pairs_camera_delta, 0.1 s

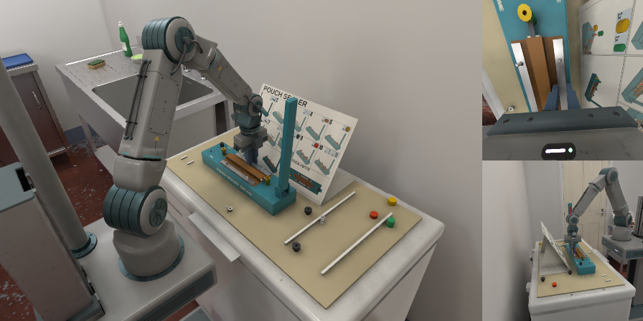R 38 4 1169, 6 81 58, 78 -40 48, 14. Base. Camera 764, -6 -81 -58

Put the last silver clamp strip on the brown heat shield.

position x=+0 y=-1 z=+0 rotation rx=-0.3 ry=+0.2 rz=-0.2 grip=+15 | base forward=+0 left=+0 turn_left=+0.0
